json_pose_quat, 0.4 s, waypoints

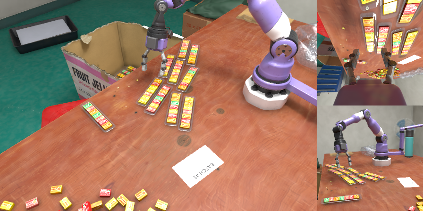R 293 -267 87, 28 16 -95, -48 88 0, 56. Camera 684 315 608, -41 -58 -70, -81 59 -2
{"arm": {"position": [0.293, -0.267, 0.087], "rotation": [0.158, -0.243, 0.956, 0.041], "gripper": 0.056}}

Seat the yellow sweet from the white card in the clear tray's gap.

{"done": true}
